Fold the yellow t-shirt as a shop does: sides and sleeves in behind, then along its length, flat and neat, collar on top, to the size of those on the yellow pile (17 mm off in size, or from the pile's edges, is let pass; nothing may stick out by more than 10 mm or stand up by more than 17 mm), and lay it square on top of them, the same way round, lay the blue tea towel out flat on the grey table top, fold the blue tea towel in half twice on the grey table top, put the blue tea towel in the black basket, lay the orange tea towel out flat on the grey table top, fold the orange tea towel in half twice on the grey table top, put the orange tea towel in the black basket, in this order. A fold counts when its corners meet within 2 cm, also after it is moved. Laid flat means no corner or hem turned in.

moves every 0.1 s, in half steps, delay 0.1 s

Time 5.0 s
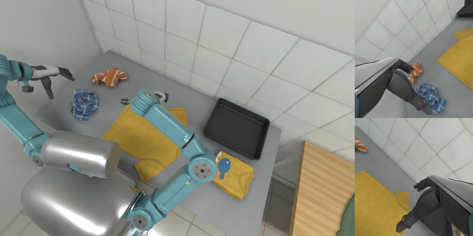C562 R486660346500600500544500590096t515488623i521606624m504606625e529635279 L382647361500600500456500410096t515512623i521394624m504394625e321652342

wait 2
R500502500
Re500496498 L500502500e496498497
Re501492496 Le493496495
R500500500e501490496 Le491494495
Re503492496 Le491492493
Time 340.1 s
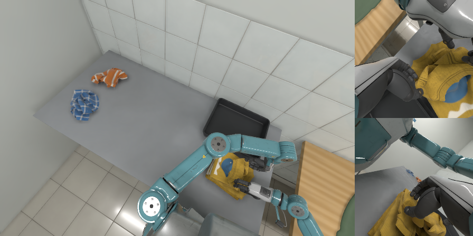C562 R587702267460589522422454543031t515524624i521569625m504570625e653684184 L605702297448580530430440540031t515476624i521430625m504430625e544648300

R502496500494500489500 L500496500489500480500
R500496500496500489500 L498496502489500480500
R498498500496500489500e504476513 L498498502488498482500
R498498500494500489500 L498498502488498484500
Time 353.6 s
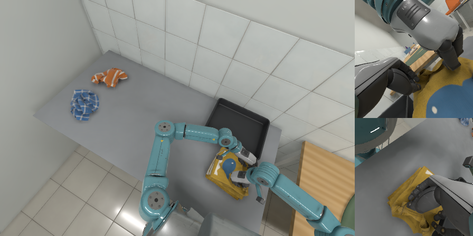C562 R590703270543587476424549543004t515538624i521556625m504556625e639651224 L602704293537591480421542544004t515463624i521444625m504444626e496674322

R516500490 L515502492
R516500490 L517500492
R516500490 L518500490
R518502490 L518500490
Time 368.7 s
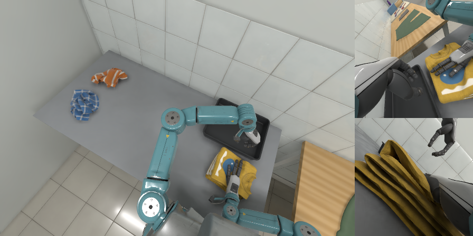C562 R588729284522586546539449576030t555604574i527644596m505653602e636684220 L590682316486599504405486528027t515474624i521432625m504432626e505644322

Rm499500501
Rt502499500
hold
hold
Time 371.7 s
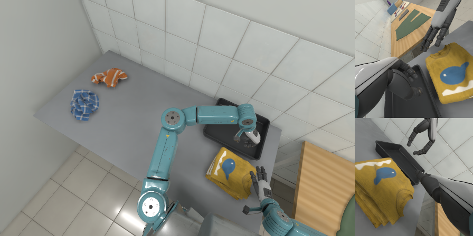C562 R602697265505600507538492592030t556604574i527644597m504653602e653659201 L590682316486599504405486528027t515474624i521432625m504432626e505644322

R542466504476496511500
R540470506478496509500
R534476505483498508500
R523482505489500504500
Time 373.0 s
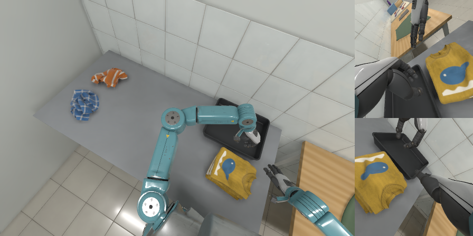C562 R614687266495599484535517592030t556604574i527644597m504653602e655653197 L590682316486599504405486528027t515474624i521432625m504432626e505644322

R473532508522502491500
R462540511528502490500
R460546512530502490500
R462550513530502488500
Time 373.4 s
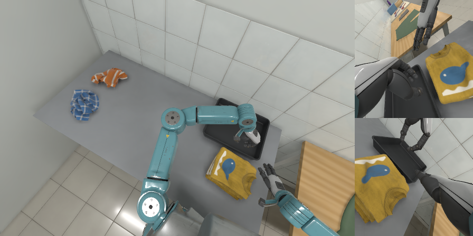C562 R609693268501600498537501593030t556604574i527644597m504653602e655656198 L590682316486599504405486528027t515474624i521432625m504432626e505643322

R464550513530504488500
R464550513530504488500
R464552513530502490500
R467554517528502490500e475552531
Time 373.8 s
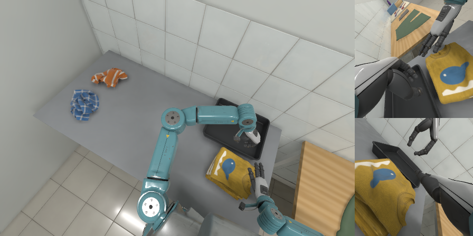C562 R601704272509598520538478590030t556604574i527644597m504653602e652666204 L590682316486599504405486528027t515474624i521432625m504432626e505643322

R474554524524504489500
R481552534522506489500
R486550538520506491500
R491540533515504494500
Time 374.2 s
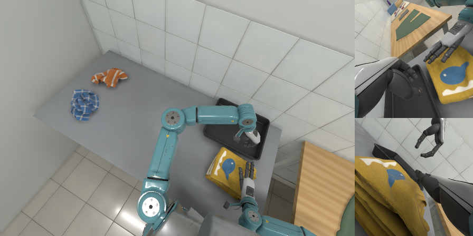C562 R596715277517591537538459583030t556604574i527644597m504653602e646678211 L590682316486599504405486528027t515474624i521432625m504432626e505644322

R495526521509502495500
R497512510
R499504504502500500500
R500500500502500500500
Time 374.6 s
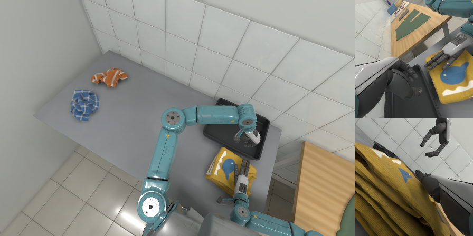C562 R594721283521588543538452579030t556604574i527644597m504653602e642683213 L590682316486599504405486528027t515474624i521432625m504432626e505643322

Re500494502
R500500500
hold
hold
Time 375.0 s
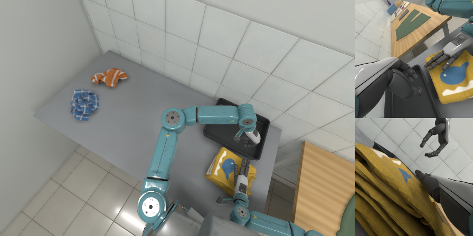C562 R594721283521587544538451578030t556604574i527644597m504653602e642683214 L590682316486599504405486528027t515474624i521432625m504432626e505643322

R502504500
R500506500
R500510500
R500510500
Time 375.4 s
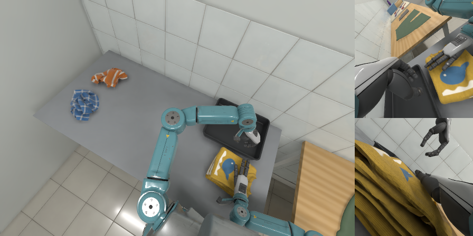C562 R594722283521587544538451578030t556604574i527644597m504653602e642683213 L590682316486599504405486528027t515474624i521432625m504432626e505643322

R500510500
R500510500
R500512500
R500512500
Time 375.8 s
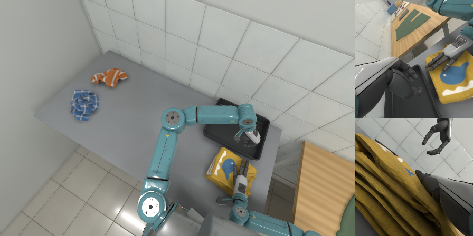C562 R594724283521587544538451578030t556604574i527644597m504653602e641684213 L590682316486599504405486528027t515474624i521432625m504432626e505643322

R500510500
R500510500
R500510500
R500510500
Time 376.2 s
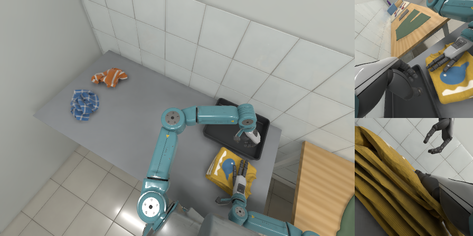C562 R594727283521587544538451578029t556604574i527644597m504653602e641686212 L590682316486599504405486528027t515474624i521432625m504432626e505643322

R500512500
R500512500
R500512500
R500514500e497500504
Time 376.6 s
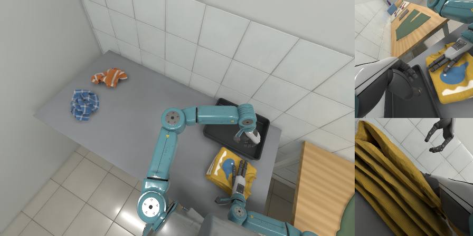C562 R594728283521587544539451578029t555604574i527644596m504653602e641687212 L590682316486599504405486528027t515474624i521432625m504432626e505643322

R500516500
R500518500
R500518498i499499501
R500500500500500500500t501499501
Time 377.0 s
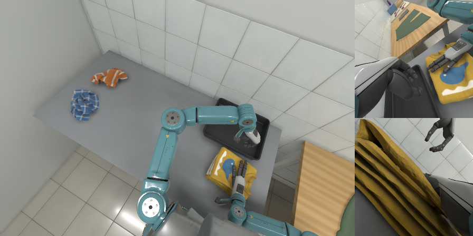C562 R594729283520587545539451578029t555605574i527644596m504654602e641686212 L590682316486599504405486528027t515474624i521432625m504432626e505643322

hold
R502504502
Rt501499501
hold
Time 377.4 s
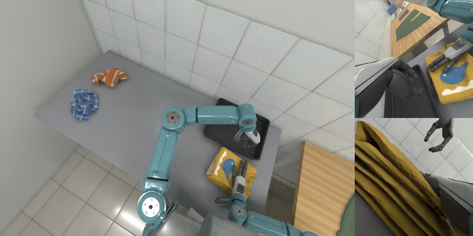C562 R594728283520587545539451578029t555604574i526643597m504654602e641687212 L590682316486599504405486528027t515474624i521432625m504432626e505643322

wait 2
R500502500
R498496500
R498486500498500498500
R496476501498498498500
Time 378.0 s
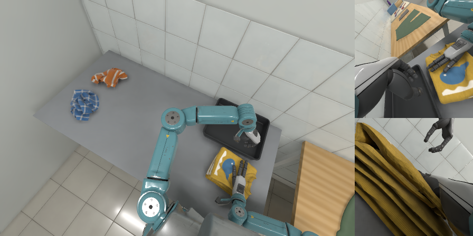C562 R594728283520587545539451578030t556604575i526643597m504654602e641686212 L590682316486599504405486528027t515474624i521432625m504432626e505643322

R496470501498498498500
R494470501498498498500t500500499e500478514
R487476506498496498500
R478480509498496500500
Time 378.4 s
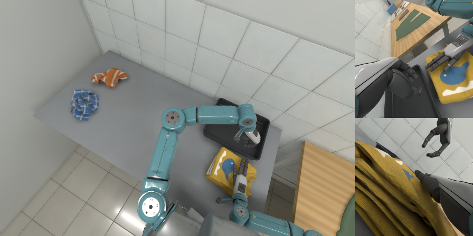C562 R593722283521587544537451579030t556603575i526643597m504653602e641683214 L590682316486599504405486528027t515474624i521432625m504432626e505643322

R472484514498496502500
R465488515498496502500
R463490517498496500500
R465494517498496500500
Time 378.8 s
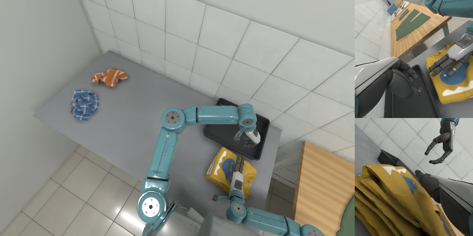C562 R586719286519588543535453581030t556603574i526643597m504653602e638682219 L590682316486599504405486528027t515474624i521432625m504432626e505643322

R467500517500496500500e476500525
R467504515502496500500e476500523
R468508513500496500500
R470512514500496500500
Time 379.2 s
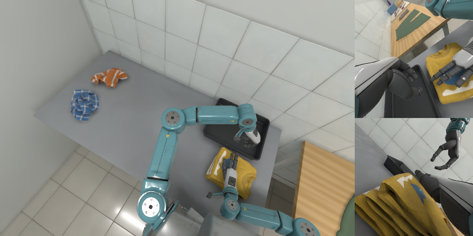C562 R579719290518588544532453582030t556603574i526643597m504653602e633683224 L590682316486599504405486528027t515474624i521432625m504432626e505643322

R472514514
R476514513500498500500
R483512508
R491506505
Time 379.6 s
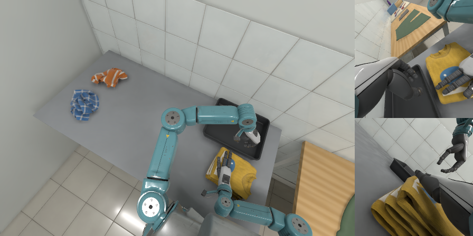C562 R574721292517588544531453583030t556603574i526643597m504653602e628685227 L590682316486599504405486528027t515474624i521432625m504432626e505643322

R496502501
hold
hold
R500502500
R500504500
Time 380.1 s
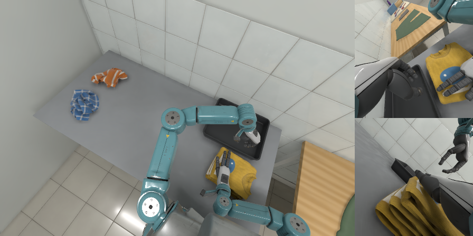C562 R573722293517588544531453583030t556603574i526643597m504653602e626686228 L590682316486599504405486528027t515474624i521432625m504432626e505643322

R500508500
R500510500
R500510500
R502510500
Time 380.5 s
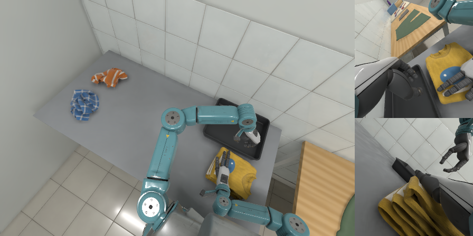C562 R573724293517588544531453583030t556603574i526643597m504653602e626686228 L590682316486599504405486528027t515474624i521432625m504432626e505643322

R502512500e502498500
R500512500
R498510500
R498510500
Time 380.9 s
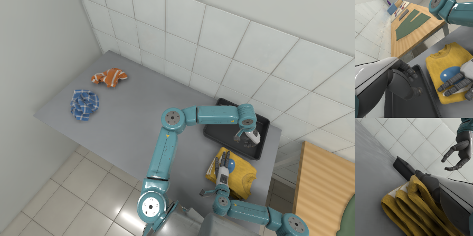C562 R573726293517588544531453583030t556603574i526643597m504653602e626687228 L590682316486599504405486528027t515474624i521432625m504432626e505643322

R500510500
R500510500
R500510500t500501500
R500512500500498500500
